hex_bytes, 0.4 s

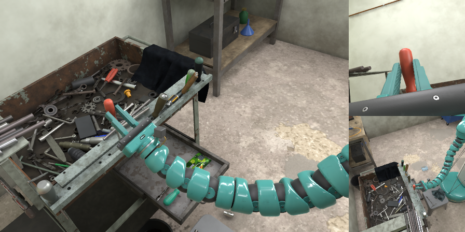R -215 532 577, -66 -54 52, 62 0 78, 23. Camera 1136, -6 69 72, 100 8 0

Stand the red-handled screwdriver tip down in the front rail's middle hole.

7D27FA7EB7F980E7FDD6E
